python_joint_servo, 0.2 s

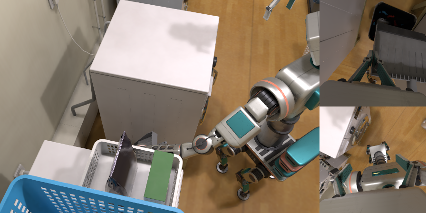R joints 155 -6 -97 55 -89 148 -170, 338 55 1402, 0 0 -100, 0 -100 0, 144. L joints 4 59 0 37 -136 86 -19, 260 827 601, -6 -8 -100, 82 -57 0, 2. Torso joints 276. Camera -277 1176 2313, 43 -33 -84, -55 -84 5
right.servo_j([2.710, -0.096, -1.693, 0.967, -1.546, 2.584, -2.963])
right.gripper.move(0.144)
left.servo_j([0.070, 1.030, 0.003, 0.639, -2.368, 1.505, -0.327])
left.gripper.move(0.002)
torso.move(0.276)

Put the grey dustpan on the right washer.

right.servo_j([2.709, -0.094, -1.692, 0.970, -1.546, 2.582, -2.960])
left.servo_j([0.127, 1.126, -0.022, 0.683, -2.364, 1.602, -0.238])
left.gripper.move(0.000)
